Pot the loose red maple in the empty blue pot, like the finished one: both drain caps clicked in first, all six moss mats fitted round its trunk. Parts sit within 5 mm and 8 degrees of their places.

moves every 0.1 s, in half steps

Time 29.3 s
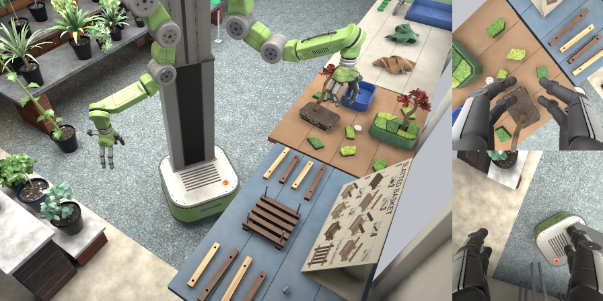C547 R376784504500600500514500599126t518426647i518574647m482574647r482426647e438695542 L622705508506597478404500474035t518526647i518474647m482474646r482526647e556675555

B466550473
B464554471
L501498504 B462558470
B461560469
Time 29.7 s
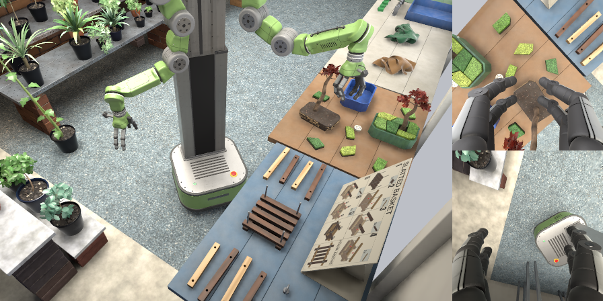C547 R386784534500600500522500597126t518426647i518574647m482574647r482426647e451695567 L631705517504597477402500482035t518526647i518474647m482474646r482526647e569675570

B460561467
B459562466
B458563466
B459563467
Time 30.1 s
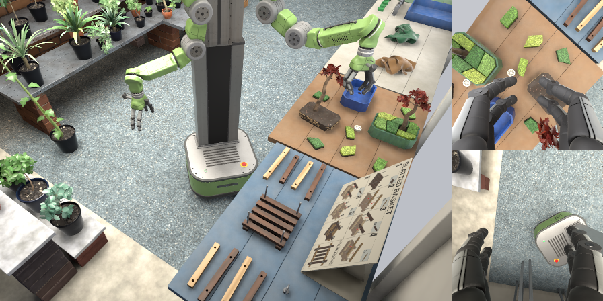C547 R401783567500600500532500595126t518426647i518574647m482574647r482426647e469695594 L643706527502597477400500491035t518526647i518474647m482474646r482526647e586675585

B459562467
B460561468
B461559469
B463557470
